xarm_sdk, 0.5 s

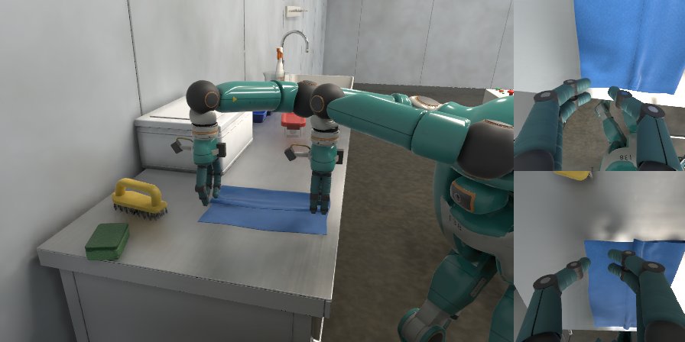R 674 -346 59, 1 2 -100, -66 -75 -2, 25, tips 0 -21 145, 12 20 147, -12 20 146. L 474 -177 60, 1 0 -100, -66 -75 0, 24, tips 0 21 146, 12 -20 147, -12 -20 147. Camera 982 408 462, -47 -79 -39, -86 51 0
right.set_servo_cartesian([674.4, -345.7, 58.7, -179.0, 0.2, -41.3])
right.set_gripper_position(165)
right.move_thumb(0.0, -21.4, 145.4)
right.move_index(11.5, 20.3, 146.6)
right.move_middle(-11.5, 20.2, 146.5)
left.set_servo_cartesian([474.2, -176.8, 60.4, -179.8, -0.3, -41.5])
left.set_gripper_position(164)
left.move_thumb(0.0, 21.3, 145.7)
left.move_index(11.5, -20.2, 146.6)
left.move_middle(-11.5, -20.1, 146.7)

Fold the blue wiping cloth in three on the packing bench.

right.set_servo_cartesian([675.9, -347.6, 26.8, -179.0, 0.2, -42.8])
right.set_gripper_position(169)
right.move_thumb(0.0, -21.2, 145.3)
right.move_index(11.5, 20.0, 146.5)
right.move_middle(-11.5, 20.3, 146.4)
left.set_servo_cartesian([479.4, -172.7, 28.2, -179.7, -0.3, -41.0])
left.set_gripper_position(167)
left.move_thumb(0.0, 21.1, 145.7)
left.move_index(11.5, -20.1, 146.8)
left.move_middle(-11.5, -19.8, 147.0)
